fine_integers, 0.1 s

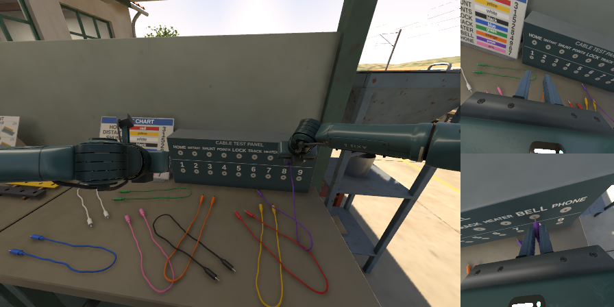R 684 -147 175, 66 -1 -75, -1 -100 1, 11. L 495 251 249, 87 11 -47, 12 -99 0, 26. Base. Camera 121 11 466, 90 11 -43, 12 -99 0
68426,-14675,17503,29259,-136,11101,1056,49454,25116,24938,-26376,-1577,-15743,2566,0,0,0

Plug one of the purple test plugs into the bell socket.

68849,-14730,17453,29258,-140,11113,27,49450,25121,24936,-26377,-1579,-15744,2566,-9,4,0
